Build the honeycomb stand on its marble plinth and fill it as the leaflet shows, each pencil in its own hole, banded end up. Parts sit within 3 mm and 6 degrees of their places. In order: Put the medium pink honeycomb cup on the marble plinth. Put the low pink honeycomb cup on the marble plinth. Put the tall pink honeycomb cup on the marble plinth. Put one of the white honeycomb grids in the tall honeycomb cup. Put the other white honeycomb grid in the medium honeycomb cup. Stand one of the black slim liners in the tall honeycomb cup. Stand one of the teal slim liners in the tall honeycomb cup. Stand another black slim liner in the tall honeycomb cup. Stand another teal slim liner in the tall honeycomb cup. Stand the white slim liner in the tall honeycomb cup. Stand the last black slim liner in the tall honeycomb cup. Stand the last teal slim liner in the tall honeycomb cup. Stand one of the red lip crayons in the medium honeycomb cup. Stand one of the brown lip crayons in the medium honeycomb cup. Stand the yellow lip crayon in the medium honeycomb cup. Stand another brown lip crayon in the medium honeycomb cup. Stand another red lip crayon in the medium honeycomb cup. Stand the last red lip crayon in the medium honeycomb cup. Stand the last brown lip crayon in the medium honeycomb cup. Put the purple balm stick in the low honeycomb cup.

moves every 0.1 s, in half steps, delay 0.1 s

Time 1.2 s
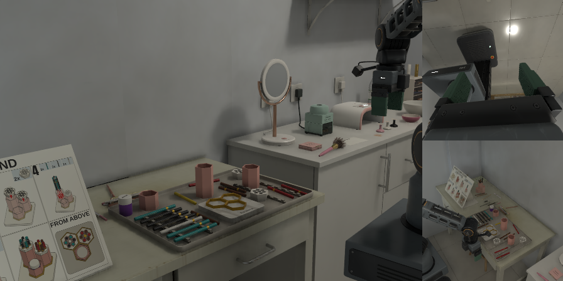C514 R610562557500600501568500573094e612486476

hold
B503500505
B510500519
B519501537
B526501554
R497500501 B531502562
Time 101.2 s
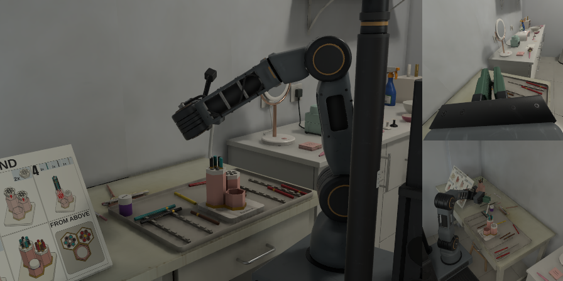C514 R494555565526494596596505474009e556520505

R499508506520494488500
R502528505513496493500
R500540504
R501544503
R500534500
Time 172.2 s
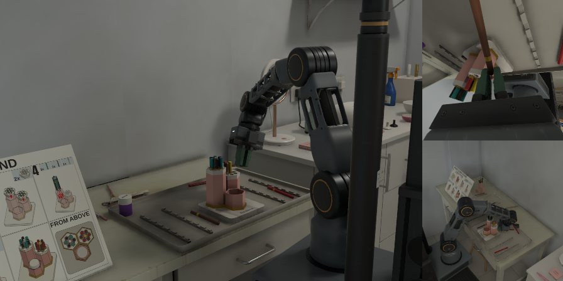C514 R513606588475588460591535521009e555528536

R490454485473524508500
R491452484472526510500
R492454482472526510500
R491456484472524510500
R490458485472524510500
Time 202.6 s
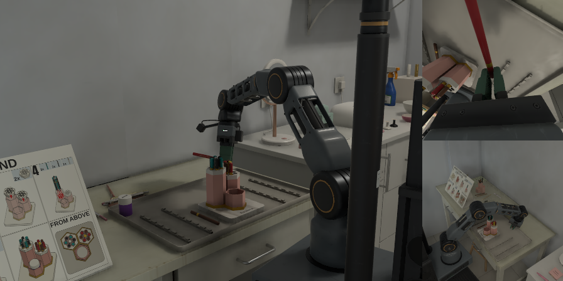C514 R502610611487595472526530592009e545540552

R506472467480532503500
R506470467480532503500
R506470467480532503500
R505472469478532502500
R505472469478532502500
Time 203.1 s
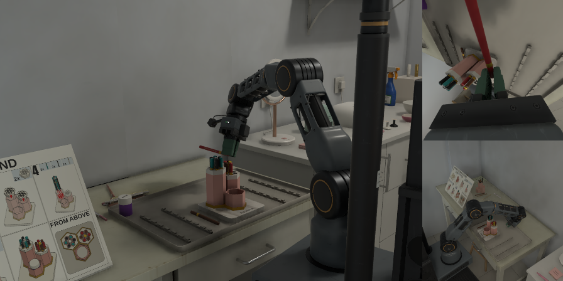C514 R504603602474589461550547573009e550535547

R504472471476530503500
R505470469476530503500
R504470471477530501500
R504470471477530501500
R503470472476530503500
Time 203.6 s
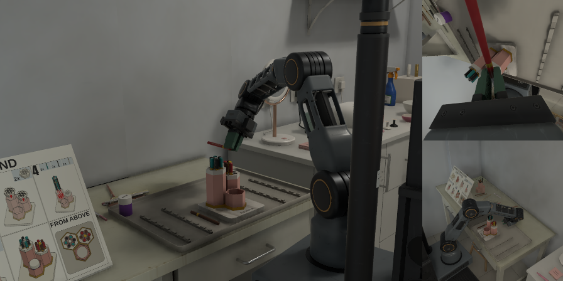C514 R506594593459578452567561542009e555530541

R502470474474528502500
R504470475474528502500
R504470475474528502500
R504472475474526502500
R502472479472526501500
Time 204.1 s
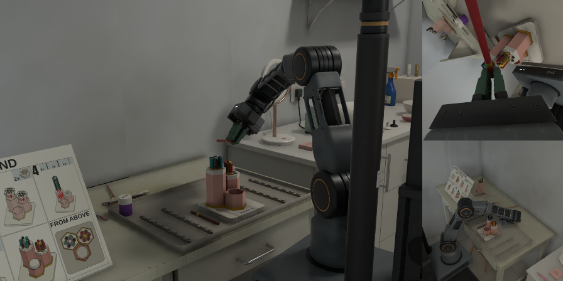C514 R507587587445566449573568511009e558527536

R503472481472526501500
R503472481471526503500
R503472481471526503500
R502474483471524503500
R503476486471524503500
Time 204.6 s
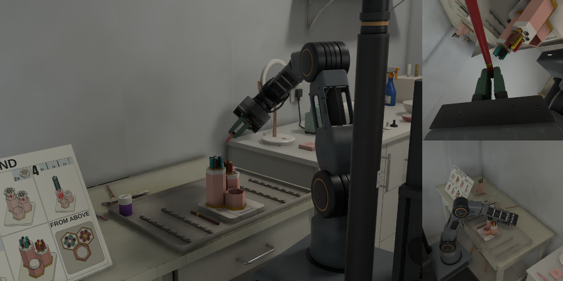C514 R507580582432552448570567475009e561525530

R505478487470524505500
R504476488470522505500
R501478489469520504500
R502480492468520505500
R502482492468520505500
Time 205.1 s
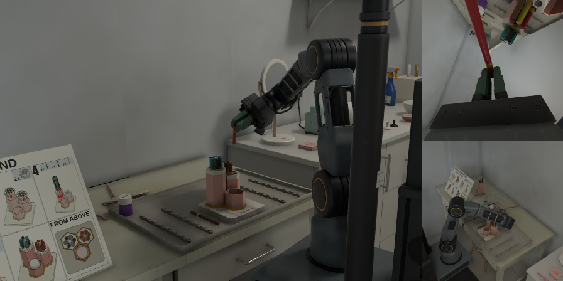C514 R508573578419534453558556441009e564523525

R504484493468520505500
R503486495468520505500
R501486498467520507500
R501488498468518508500
R500492500468516508500
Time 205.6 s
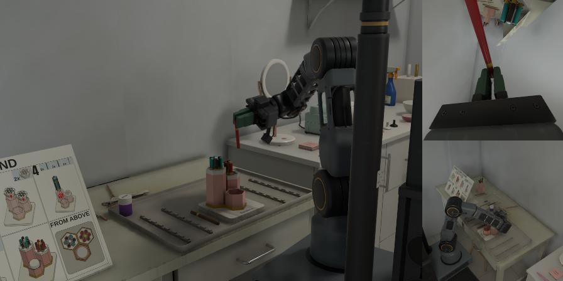C514 R509569577409515461542537417009e565522522

R501494503468516510500
R500496504466516509500
R498498504468516510500
R495502504468514510500
R493508505469512511500
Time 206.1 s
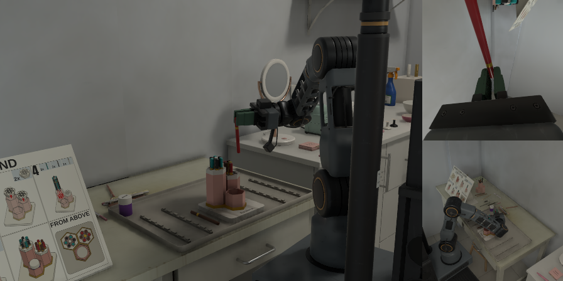C514 R509568577404499472528515405009e566522521

R491518504476510510500
R490534502486506506500
R494544499
R497544501
R500532500
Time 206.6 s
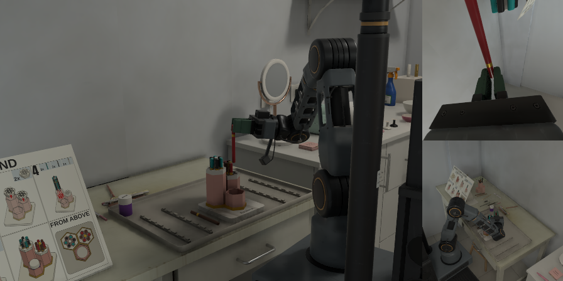C514 R507575578403488480520499402009e564523528

R500516500
hold
hold
hold
R500504500
R500510500
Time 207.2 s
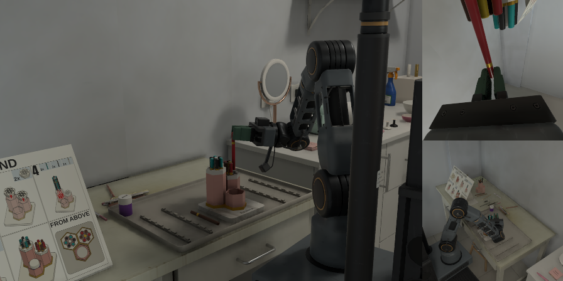C514 R507579578403488480520499402009e564524529

R500514500
R500512500
R500508500
hold
hold
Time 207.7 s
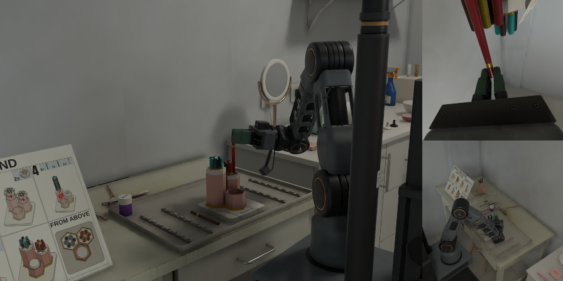C514 R507581578403488480520499402009e564525531

hold
R500516500
R500534500
R500554500
R500564500
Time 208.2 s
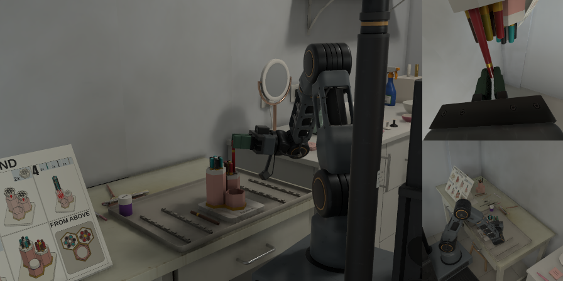C514 R507586578403488480520500402009e564526534

R500560500
R500548500
R500534500
R500522500
R500510500
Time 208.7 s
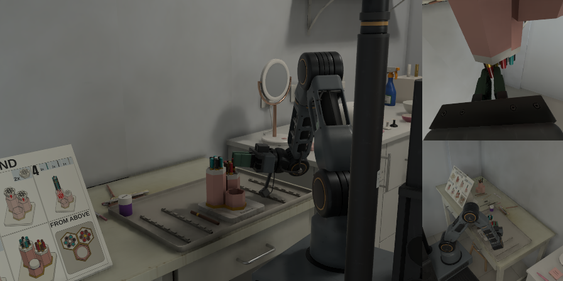C514 R507599578403488480520499402009e562532545

hold
hold
hold
R500500500500500500511
hold
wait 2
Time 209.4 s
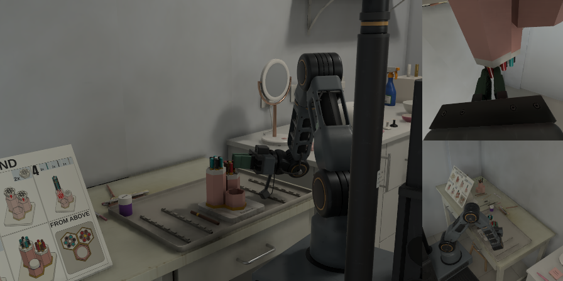C514 R507600578403488480520499402012e562532546

hold
hold
hold
hold
R517494502501498498500
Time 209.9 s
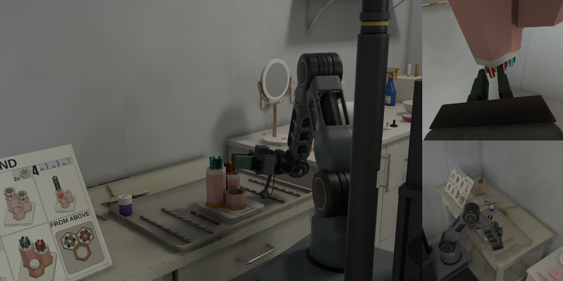C514 R507600578403488480520499402020e562532546

R532486504505496498500
R530482498514490496500
R518484492520484492500
R510486485525478491500
R508490481530476491500
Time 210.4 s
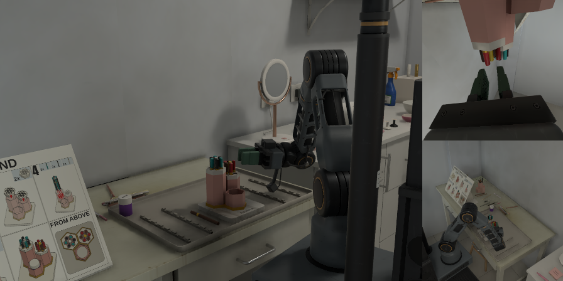C514 R513597577405495470529509405020e565530543

R503490477530476491500
R499492472530476491500
R496492469530476491500
R493494467530474491500
R492494464528474490500
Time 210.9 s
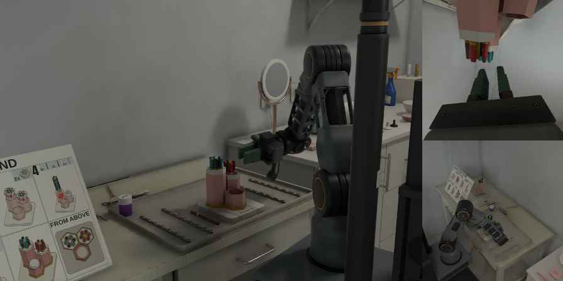C514 R513594569415516449553532422020e564526535

R488496462528476490500
R487498461530476491500
R485498460531476489500
R485500460531476489500
R483502459530476491500
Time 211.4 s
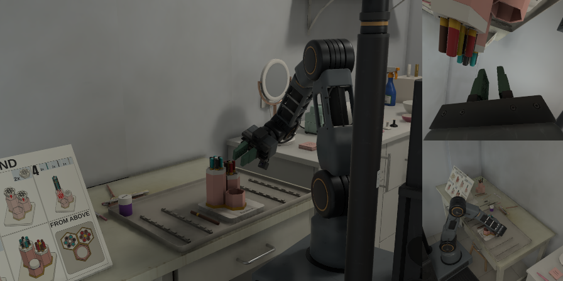C514 R509593559430539440572545447020e562522524

R480504460528476490500
R480506460528476490500
R480506460530476491500
R480508462530476491500
R480510462530476491500
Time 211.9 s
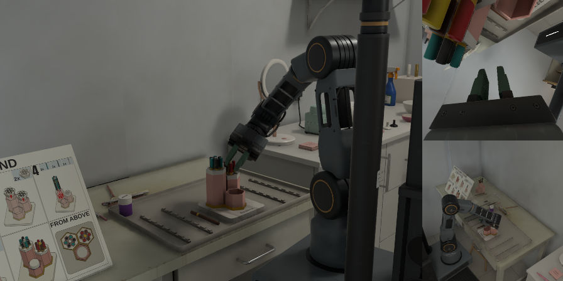C514 R503595548448561440584549477020e563520514

R479514464530476491500
R479516466530476491500
R480518469528476490500
R481520472528476490500
R482520474530476491500
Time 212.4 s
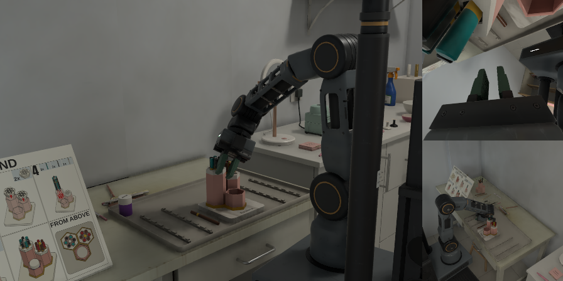C514 R498599539466578448590543506020e564520509

R482522479530478491500
R484526483530478491500
R487530486530476491500
R490534490531476489500
R488536496530476491500
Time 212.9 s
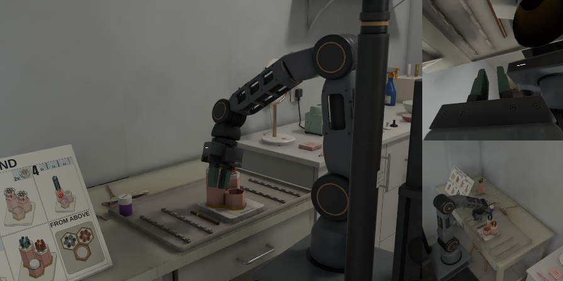C514 R494606534483593467588530537020e563520507

R490538502530476491500
R494540506530476491500
R499544511528476490500
R503550520525480491500
R505556525522482493500
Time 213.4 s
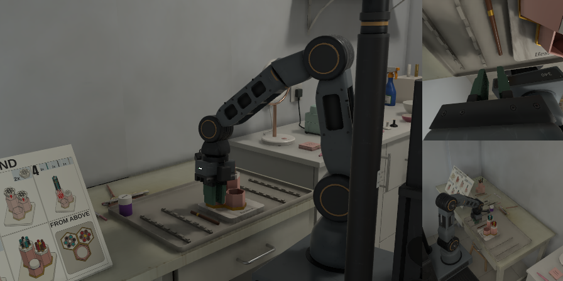C514 R492618536496599491579509561020e558520509

R505554521515488497500
R504544514508496498500
R503524506
R501508503500500500500
hold
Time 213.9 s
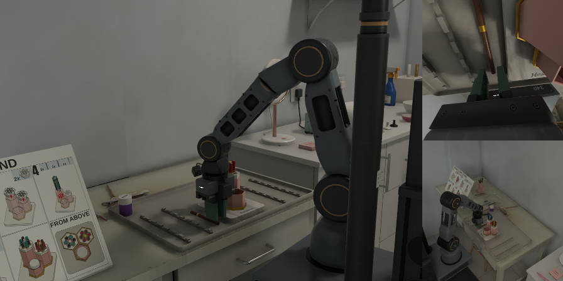C514 R493628540500600500575500566020e551522512

hold
R500512500
R500524500
R500526500
R500518500
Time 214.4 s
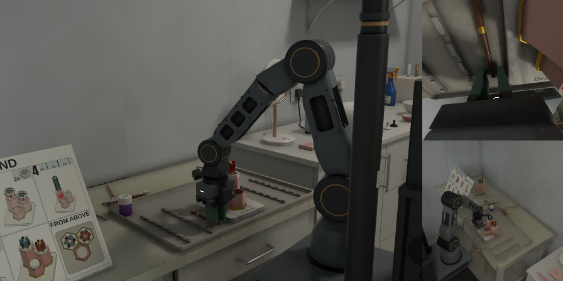C514 R493632540499600500575501566020e548523513

R500510500
hold
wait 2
R500500500500500500496
hold
R500500500500500500496
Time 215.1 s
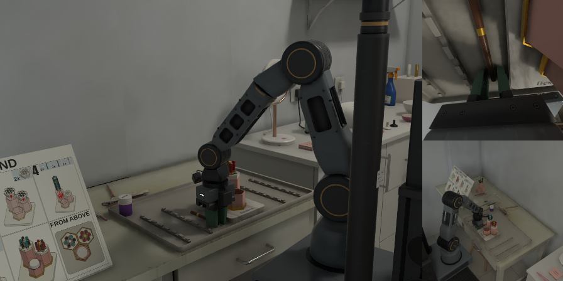C514 R493634540499600500575501566020e547523514

R500500500500500500496
hold
R500500500500500500497
hold
R500500500500500500497
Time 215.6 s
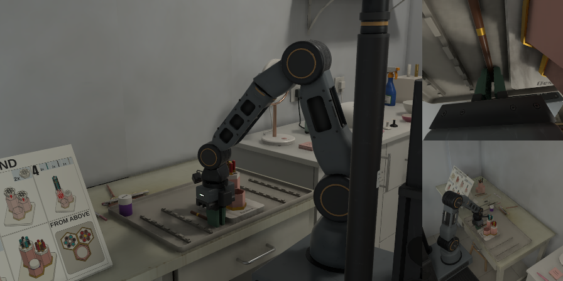C514 R493634540499600500575501566009e547523514

hold
hold
R500492500
R498476499
R494460494
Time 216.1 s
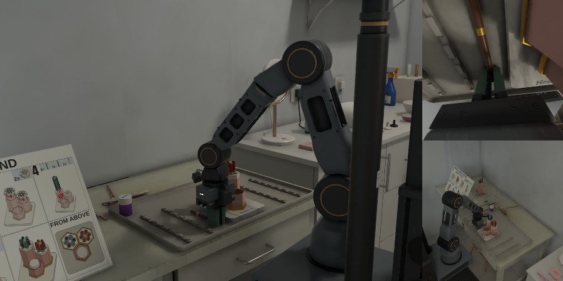C514 R493632540499600500575501566009e547523514

R489454487
R486466484
R489490487
R494516494
R498536499
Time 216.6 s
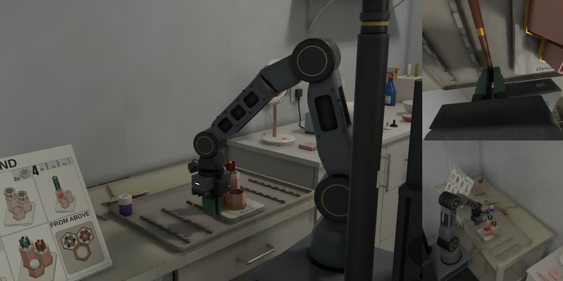C514 R491625537499600500575501566009e552522511

R500540500
R502534501500502500500
R502522501
R500510500
hold
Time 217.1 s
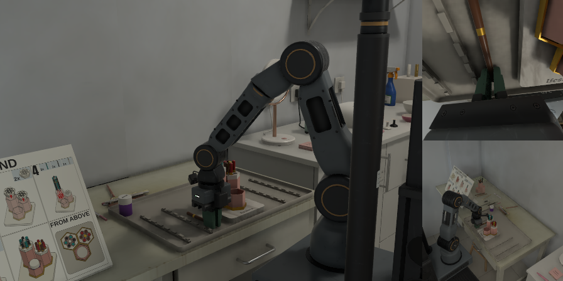C514 R491634537500600500576500566009e546523513

R500500500
hold
R500500500500500500511
hold
hold
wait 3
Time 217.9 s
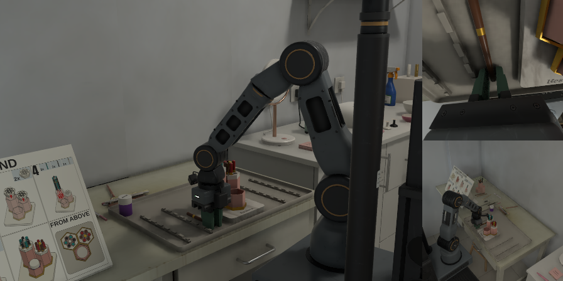C514 R490634537500600500575500566020e546523513

hold
hold
R500484500
R498466504
R487454516
R472454531
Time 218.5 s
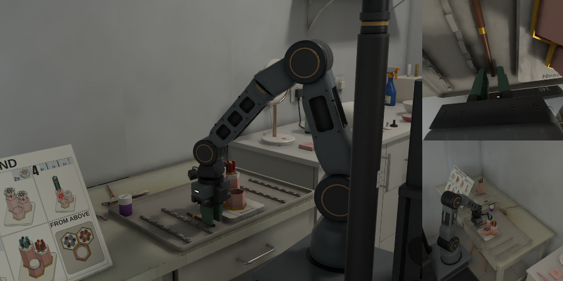C514 R489628538499600500575501566020e549522512

R457458547
R447468560
R441484568
R442500566
R452516552
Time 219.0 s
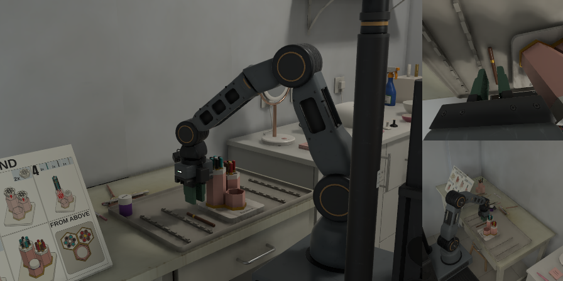C514 R476621553500600499575501566020e539527519

R467530537
R483534518
R494532508
R500520500
hold
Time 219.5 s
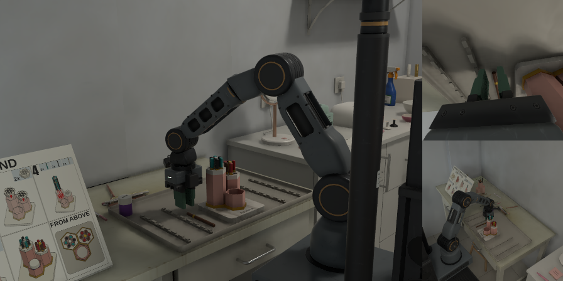C514 R471628558500600500575500566020e533531524

hold
hold
R500512500
R500524500
R500526500
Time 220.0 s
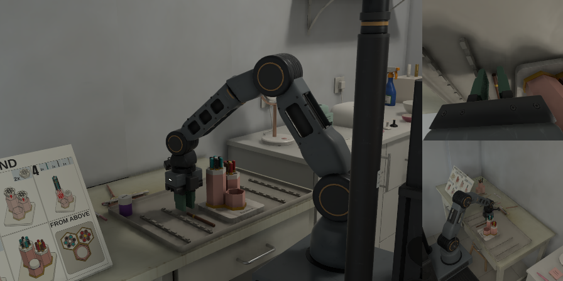C514 R471631558500600500575500566020e532532525

R500520500
hold
R500504500
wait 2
R500500500500500500496
hold
R500500500500500500496
hold
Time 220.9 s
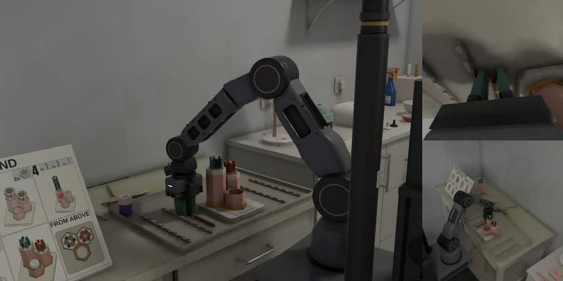C514 R471634558500600500575500566020e530533525

hold
R500500500500500500496
hold
R500500500500500500496
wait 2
R500498500500500500497
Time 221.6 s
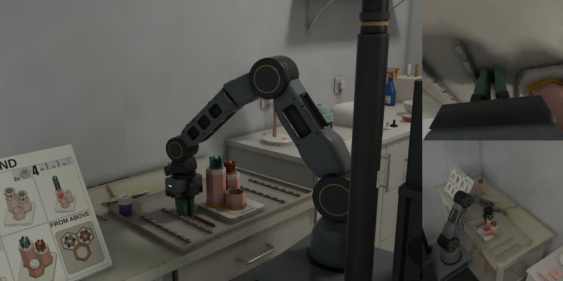C514 R471634558500600500575500566012e530533525

hold
R500500500500500500497
hold
R500498500
R498480499502500501500
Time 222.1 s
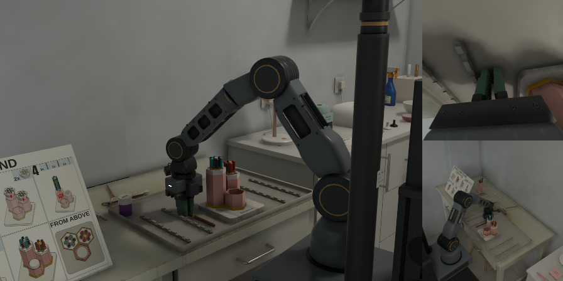C514 R471634558500600500575500566009e530532525

R496460495503498504500
R490440490504492514500
R485428485507488522500
R487424486508486527500
R494424490511484531500
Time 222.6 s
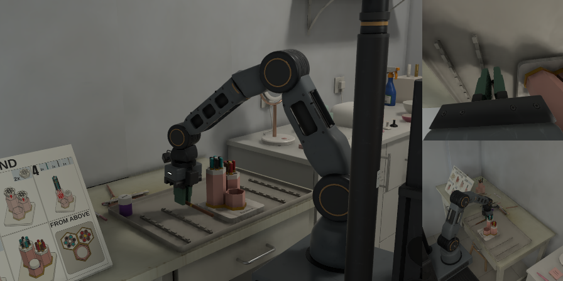C514 R469620556488599504571506570009e540526519

R501426498512482533500
R508426502510482532500
R512426507510482532500
R517428511510484532500
R522430514510484532500
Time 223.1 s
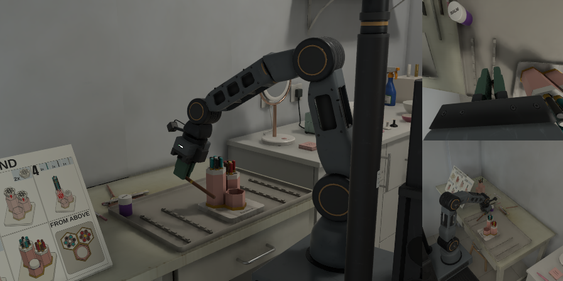C514 R470602556461592508557517581009e555521511

R526430516510482532500
R529432518513482532500
R533436520513482532500
R536440522510482532500
R537442524510484532500
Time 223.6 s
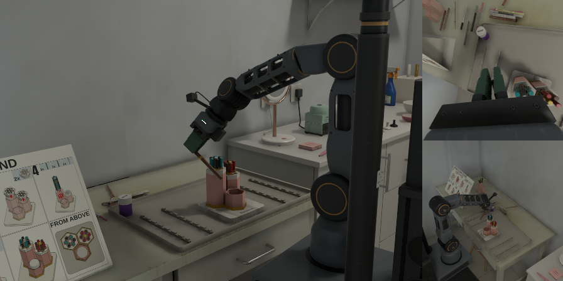C514 R478582561432573508535522591009e571520500

R539446525511484531500
R541452524511482531500
R541456524512482533500
R541460524512482533500
R542468523512482533500
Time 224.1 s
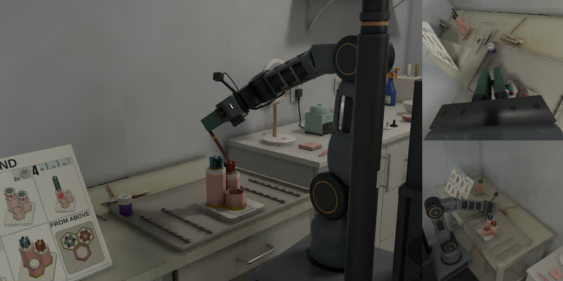C514 R488569567414552503516521596009e573520495

R543474521512484533500
R540480519510484532500
R539486516511482531500
R535496514511482531500
R533502511510482532500
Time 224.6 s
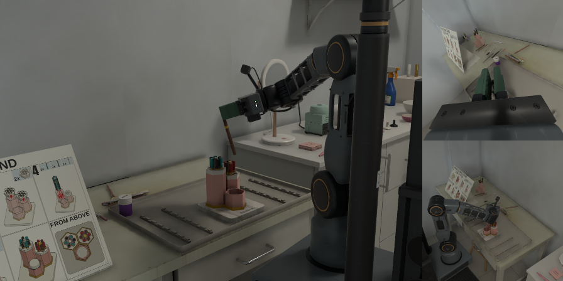C514 R499563572403524492495513599009e569520500

R529512509511484531500
R526520507508486527500
R517536502504490518500
R506550501502496508500
R501552498
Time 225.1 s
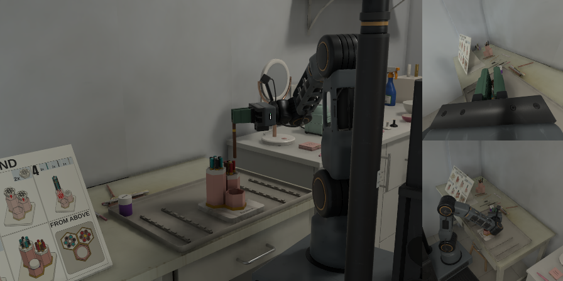C514 R507567574402501481481501598009e566520514

R500542500
R500524500
hold
hold
R500500500
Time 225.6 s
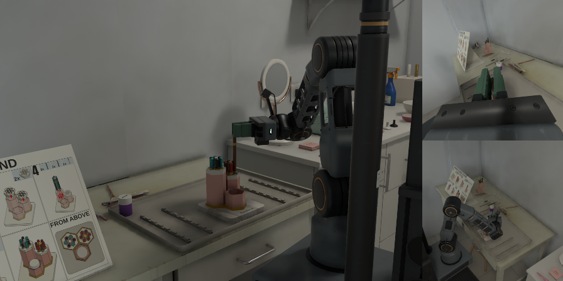C514 R507576574402500480480501598009e566521520

R500502500
R500510500500498500500
R500520500
R499540502
R500560500
R500566500
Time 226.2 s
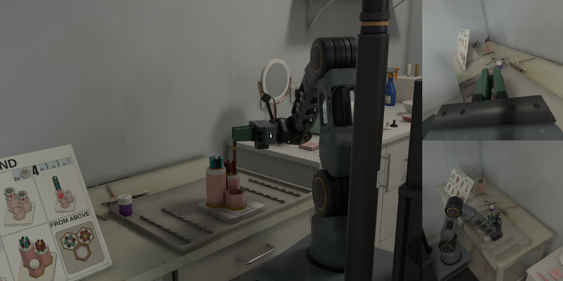C514 R507580574402500480480500598009e565522524

R500562500
R500546500
R500530500
hold
R500504500
